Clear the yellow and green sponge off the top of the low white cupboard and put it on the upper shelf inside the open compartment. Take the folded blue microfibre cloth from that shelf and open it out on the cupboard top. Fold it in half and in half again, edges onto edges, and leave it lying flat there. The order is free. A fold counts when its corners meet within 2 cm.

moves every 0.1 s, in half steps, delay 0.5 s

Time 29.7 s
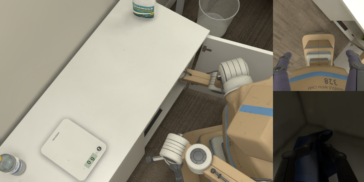C568 R470874414411545506511508599004t500484645i500504646e588845397 L524777296507600501480500598126t500575646i500426647e577712259

R556484405500476507500
R556488405499474506500i500456463
R555490408500474504500
R559490406500474504500
R556490405499474506500
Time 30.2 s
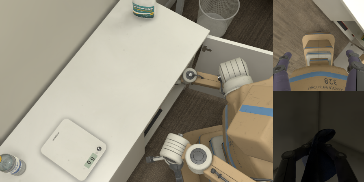C568 R480860397406532495494500600003t500484645i500504646e602843392 L524777296507600501480500598126t500575646i500426647e577712259

R550486404498474504500
R545480403499474503500
R543474399499472503500
R537468401499472503500
R531466402498472504500
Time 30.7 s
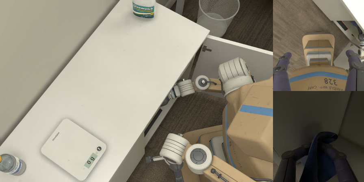C568 R494857371408528474472500596003t500484645i500504646e615839387 L524777296507600501480500598126t500575646i500426647e577712259

R529464401498472504500
R531462400499472503500i500457464
R531464402499472503500
R527468412498474501500
R520474431498480501500
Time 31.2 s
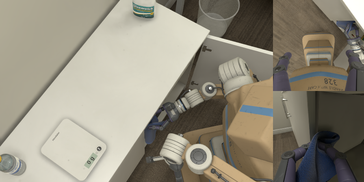C568 R505851345416526453451500587003t500484645i500503646e620837384 L524777296507600501480500598126t500575646i500426647e577712259

R514482455499486503500
R509490477
hold
R502498499
hold
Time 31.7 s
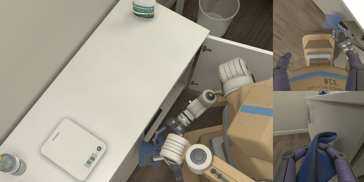C568 R512843321428524435433500575003t500484645i500503645e616839379 L524777296507600501480500598126t500575646i500426647e577712259

hold
R502494499 L502496499
R502486499e494494506 L502488499e499492503
R502476499e493484511 L504476500e500482504
R502464499e492472517 L504464500e502470503
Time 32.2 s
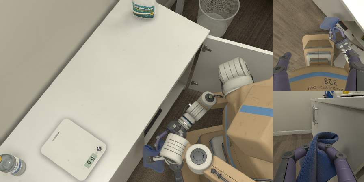C568 R513842319430523433431500572003t500483646i500503645e615840379 L524777296507600501480500598126t500575646i500426647e577712259

R500456500e492466517 L504456500e502464503
R500448500e489462516 L502448499e503460505
R502442499e489464516 L502442499e502460506
R502446499e491462513 L501448497e503460505
R502450499e492460510 L503452498e502460503
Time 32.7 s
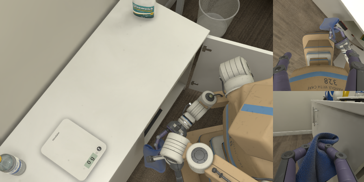C568 R513838318430523433431500572003t500483646i500503645e614837381 L524773296507600501480500598126t500575646i500426647e578708260

R502454499e494460509 L503454498e502460503
R502452499e494460509 L502452499499500503500e502460503
R502456499e495460508 L502456499e502460503
R502456499e494460509 L503456498500500500500e499462503
R502458499e495460508 L503458498e497464502
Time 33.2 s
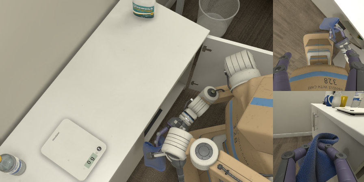C568 R513824319430523433431500572003t500483646i500503645e612826384 L524759296507600501480500598126t500575646i500426647e578697261

R502456499e495460508 L502456499e497462502
R503454498e495460508 L502456499e499462503
R503454498e494460509 L502454499e499462503
R502456499e494460509 L503454498e499462503
R502456499e495460508 L503456498e498462501
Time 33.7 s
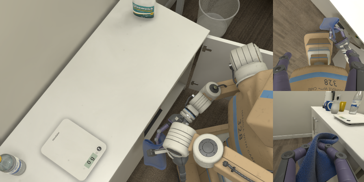C568 R512813319430523433431500572003t500483646i500503645e612815386 L524748296507600501480500598126t500575646i500426647e579687261

R502456499e494460506 L502460499e498462501
R502456499e495460508 L501458497e497462502
R502456499e495460508 L502456499e497462502
R503454498e494458509 L503454498e498460501
R503458498e494458509 L503458498e498462501
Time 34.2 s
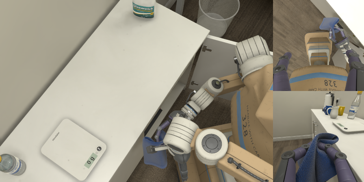C568 R513802319430523433431500572003t500483646i500503645e611804388 L524736296507600501480500598126t500575646i500426647e579676262

R502464499e495458508 L502462496e496462500
R502474499e498462508 L502472499e496466500
R502482499e498476508 L502484499e496480500
Re497492507 Le496496500
R503496498
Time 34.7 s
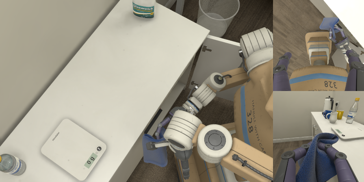C568 R513790319430523433431500572003t500483646i500503645e610793390 L524725296507600501480500598126t500575646i500426647e579665262

hold
hold
hold
hold
hold
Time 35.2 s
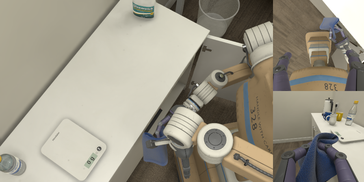C568 R513787319430524433431500572003t500483646i500503645e610788391 L524722296507600501480500598126t500575646i500426647e579660262

hold
hold
R493472504
R483448511498500501500
R464440525497500502500
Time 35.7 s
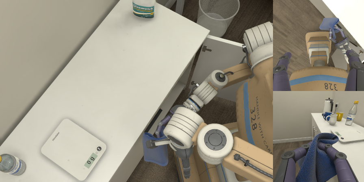C568 R513787319430523433431500572003t500483646i500503645e610788391 L524722296507600501480500598126t500575646i500426647e579660262

R446446539
R432462553500500500500
R424482560502502499500
R420492565
R419494566502504499500
R422496564502510496500
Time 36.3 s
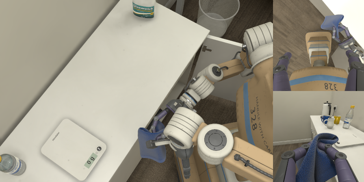C568 R505777324429522433431500573003t500483646i500503645e597789399 L524722296507600501480500598126t500575646i500426647e579660262

R424500563504518495500
R429504557506528494500
R436508552507536493500
R448510545505538492500
R460510542505540492500
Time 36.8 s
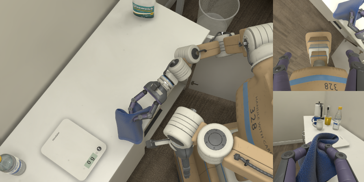C568 R484775341427524436434501575003t500484646i500503645e577782414 L524722297507600501480500598126t500575646i500426647e579660262

R475514539502540492500
R489516538500540493500
R504520536498540494500
R514522536497540492500
R522524538497540492500
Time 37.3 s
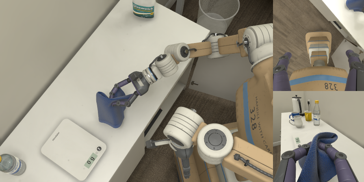C568 R467778355413531461459501591003t500484645i500504646e572783408 L524722296507600501480500598126t500575646i500426647e579660262

R527526539496540493500
R531530542494540494500i500456463e511510436
R534532542493542493500e508508434
R536538546490540492500
R538542549487536491500
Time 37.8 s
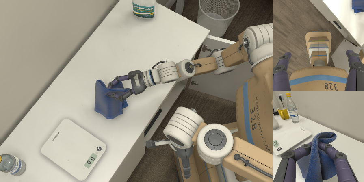C568 R467784366408537491493504600003t500484645i500504646e579789393 L524722296507600501480500598126t500575646i500426647e579660262

R537542550487532491500 L503498498
R536540549487528494500
R533540545486522497500i500456462
R532538543486518497500
R529534538487514499500
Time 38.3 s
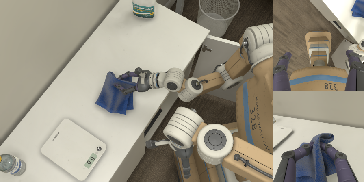C568 R475793379412543519526512596003t500485645i500504646e583791381 L524722296507600501480500598126t500575646i500426647e579660262

R528534537490514499500
R523530533493510500500
R519524526496506500500
R511514514
hold
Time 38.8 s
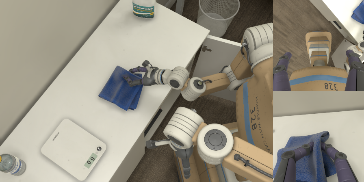C568 R483804392418549529544522587003t500485645i500504646e591791382 L524722296507600501480500598126t500575646i500426647e579660262

hold
hold
hold
hold
hold
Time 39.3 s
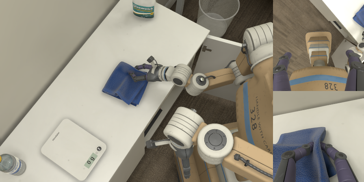C568 R487810397419550531548525584003t500485645i500504646e596791387 L524722296507600501480500598126t500575646i500426647e579660262

R503494498
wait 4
Rt500527485i500461468
Rt500509495i500486489
Rt500485501i500520500
Rt500477501i500533500
Rt500475502i500535500
Rt500487501i500522500
Rt500497500i500507500
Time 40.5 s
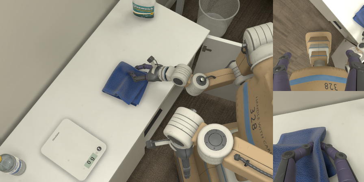C568 R487810397419550531548525584003t500485645i500505647e596791386 L524722296507600501480500598126t500575646i500426647e579660262

hold
R502494499i500498500
R503492501
R505488504
R506484506
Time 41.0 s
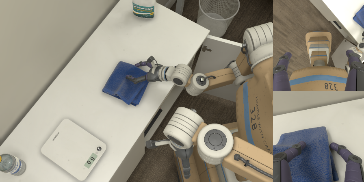C568 R487810397419550531548525584063t500460646i500540646e596791386 L524722296507600501480500598126t500575646i500426647e579660262

R506480506501496502500e501498523
R506478506503488501500e511492547
R504476507504478502500
R504468507506468506500
R506468506508464505500
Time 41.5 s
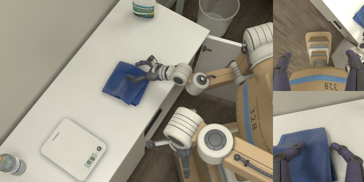C568 R487808398420550531548525584061t500461646i500538646e597791387 L524722296507600501480500598126t500575646i500426647e579660262

R508468502507462503500
R508470497507460503500
R510474489507460503500
R510480482507460503500
R510484475505460504500
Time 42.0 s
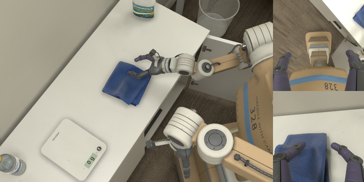C568 R488802400413547516529522593060t500461646i500538646e602784408 L524722296507600501480500598126t500575646i500426647e579660262

R511488469506460506500
R511488469508460505500e484448546
R511488469508460505500e477448543
R511488469507460503500
R510488470507462503500
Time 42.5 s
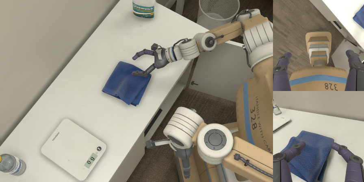C568 R490796396411544488494516599060t500461646i500538646e603767433 L524722296507600501480500598126t500575646i500426647e579660262

R510488470508462505500
R510486470508462505500
R510486470508462505500
R508488471507464503500
R508488471507466503500
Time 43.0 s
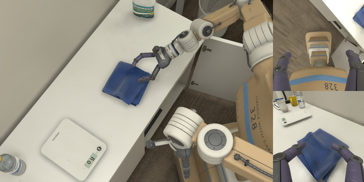C568 R492794387419543460460509591060t500461646i500538646e598755443 L524722296507600501480500598126t500575646i500426647e579660262

R508490476504472502500
R505492485504482502500
R505494492501492502500
hold
hold
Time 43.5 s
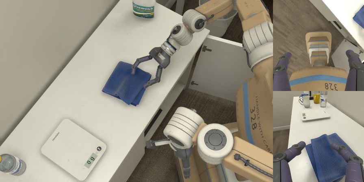C568 R494792379435544438432502573060t500461646i500538646e589747447 L524722296507600501480500598126t500575646i500426647e579660262

hold
R502514496507498503500t500505500i500495500
R503532493516494506500
R503548493525492513500t500505500i500495500
R504558495529490515500t500505500i500495500
R504560495524492511500t500505500i500495500
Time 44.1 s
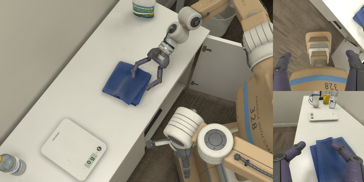C568 R495791377440544434426500567060t500461646i500538646e587745448 L524722296507600501480500598126t500575646i500426647e579660262

R504552495516496506500t500508499i500487498
R503542498509498504500t500501500i500498500
R503530498
R502516499
R502502499
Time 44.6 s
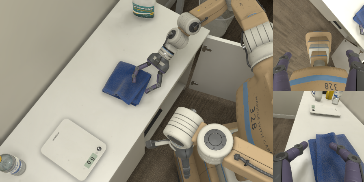C568 R495803376440550438423482561047t500468646i500532646e585751445 L524722296507600501480500598126t500575646i500426647e579660262

hold
hold
R500498500t500505500i500496500
hold
R500498500i500496500
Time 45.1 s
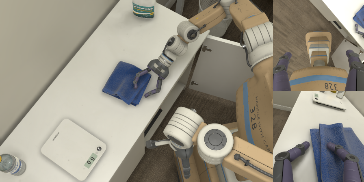C568 R495812376439552440422477559041t500470646i500528646e585755443 L524722296507600501480500598126t500575646i500426647e579660262

R498496501t500505500i500496500
R497494502i500495500
R497492502t500504500
R497492502t500504500i500495500
R497492502t500504500i500495500
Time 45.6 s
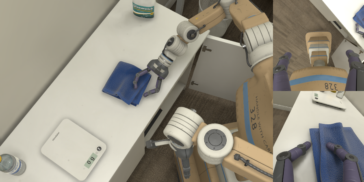C568 R495812376439552440422477559034t500475646i500525646e585756442 L524722296507600501480500598126t500575646i500426647e579660262

R498492504t500504500i500495500
R498492504t500504500i500495500
R498494501t500504500i500495500
Rt500504500i500495500
Rt500505500i500495500
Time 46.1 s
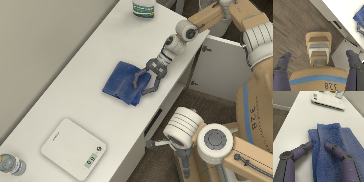C568 R494811377439552440422477559021t500481646i500519646e584755443 L524722296507600501480500598126t500575646i500426647e579660262

R502498499t500505500i500495500
Rt500505500i500494500
R502496499t500506500i500494500
Rt500506499i500492499
Rt500503499i500495498
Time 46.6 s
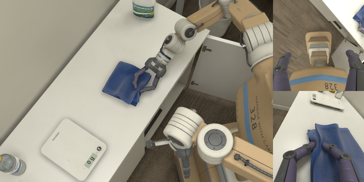C568 R493810378439552440422477559009t500487646i500513647e583755443 L524722296507600501480500598126t500575646i500426647e579660262

R502496499499500498500t500516492i500476488
R500490500495502496500t500528484i500460474
R497482502491504494500t500536475i500451460
R496472505485504488500t500535476i500452461
R493464507480506484500
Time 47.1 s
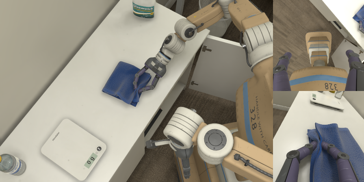C568 R493810378439552440422477559006t500489648i500512649e583755443 L524722296507600501480500598126t500575646i500426647e579660262

R490462506479508482500e485478510
R490464506480508484500e485482507
R493470504485506488500i500452462
R497478502490504492500
R500488500495500496500
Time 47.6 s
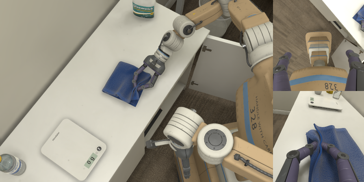C568 R491806379441551437423491563002t500492646i500510647e582752444 L524722296507600501480500598126t500575646i500426647e579660262

hold
hold
hold
hold
hold
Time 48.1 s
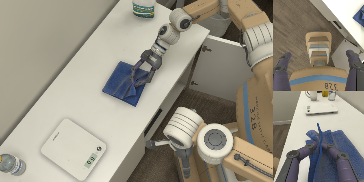C568 R489800380444549433426506567002t500492646i500510647e580749445 L524722296507600501480500598126t500575646i500426647e579660262

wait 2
Re503514493
Re511538484
Re513554473
Re512558466
R500494500500502500500e506552465
R485484507496506500500e494534475
R469470515490510499500e483514487
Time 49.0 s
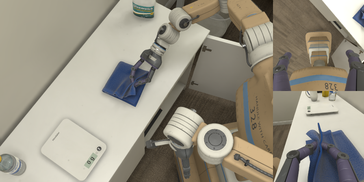C568 R489800380444549433426506567002t500492646i500510647e581752444 L524722296507600501480500598126t500575646i500426647e579660262

R450456522486514500500
R436446529484518501500
R424448534483522499500
R419456537481524496500
R415472537480526491500
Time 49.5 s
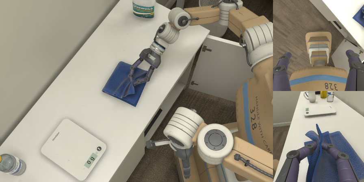C568 R486797382441546434428508569002t500492646i500510647e582763437 L524722296507600501480500598126t500575646i500426647e579660262

R411482540481528488500
R413498539484526486500
R415512537485526484500
R422528533487526482500
R433540528491524482500
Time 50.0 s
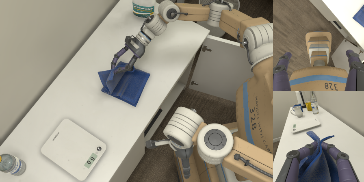C568 R465786391430538439443523579002t500492646i500510647e569762434 L524722296507600501480500598126t500575646i500426647e579660262

R441546526492522484500
R447546522493520485500
R462540515496514490500
R475534509497510492500
R482530505497508495500
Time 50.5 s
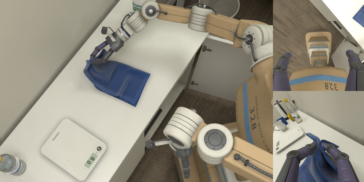C568 R443792401424541450466541585001t500492646i500510647e551759426 L523722296507600501480500598126t500575646i500426647e580660262

R485526510498508497500
R489526512501508497500e467482455
R495520508e475504445
Re481506455
hold
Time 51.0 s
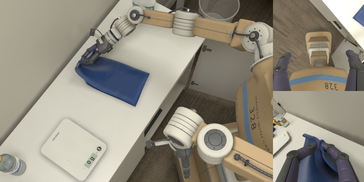C568 R432803405422545456480548585001t500492646i500510647e534749415 L524722296507600501480500598126t500575646i500426647e580660262

R507498496
hold
hold
hold
R508498495501500502500
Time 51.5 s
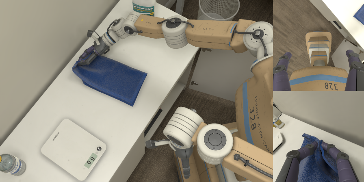C568 R430807407421546458483548586001t500492646i500510647e528746405 L523722296507600501480500598126t500575646i500426647e580660262

R511500495504498502500e504504507
R511504495508498502500e510506520
R511502495508498502500e519508533
R510500494508496502500e527514539
R514498496511496502500e533518545
R517498494515494505500e536516546
R522490493521490508500
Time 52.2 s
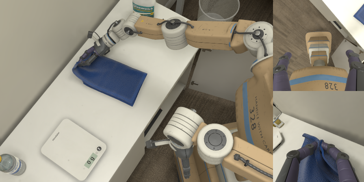C568 R430808407421546459482546587001t500492646i500510647e529747406 L523722296507600501480500598126t500575646i500426647e580660262

R527480490524486508500
R529466493528486511500
R531452492529484512500
R532440491529482512500e538486545
R533438489524484511500e532488536
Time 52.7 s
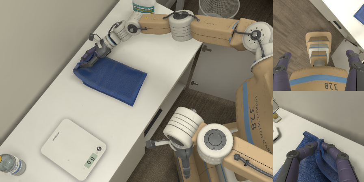C568 R432810407422548461477536591001t500492646i500510647e538751419 L524722296507600501480500598126t500575646i500426647e580660262

R530440488521484510500e531486530
R527446487518486510500e521484525
R521460489511490507500e515488516
R516472492506494506500
R508486495
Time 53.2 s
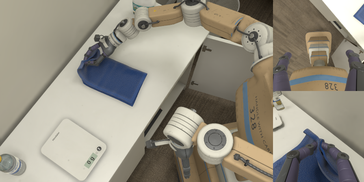C568 R439800405422551464463509592001t500492646i500510647e549748432 L524722296507600501480500598126t500575646i500426647e580660262

R503492498
R503496498500498500500
R503496498
hold
hold
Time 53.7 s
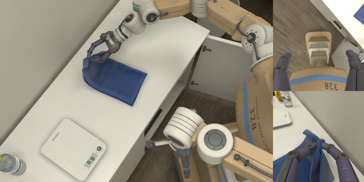C568 R444790403422550463455495589001t500492646i500510647e554744437 L524722296507600501480500598126t500575646i500426647e580660262

hold
Re496516490
Re498528485
Re499538479
Re498542475
Re495544470
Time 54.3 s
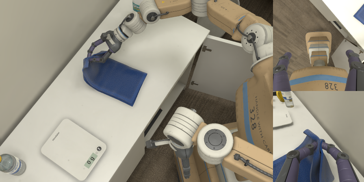C568 R444790403422550462454496589001t500492646i500510647e554744437 L524722296507600501480500598126t500575646i500426647e580660262

R502496499e492542465
Re490540461
Re488538458
Re485534457
Re483530454
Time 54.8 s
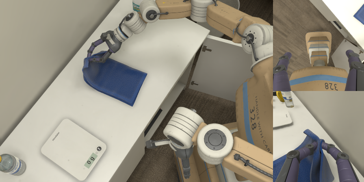C568 R444790403422550462454496589001t500492646i500510647e554754432 L524722296507600501480500598126t500575646i500426647e580660262

Re481528451
Re483518461
hold
hold
hold
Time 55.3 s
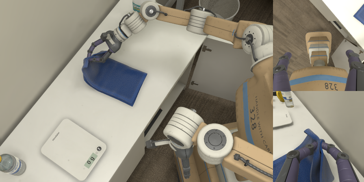C568 R444790403422550462454496589001t500492646i500510647e552764422 L524722296507600501480500598126t500575646i500426647e580660262

hold
hold
hold
hold
hold
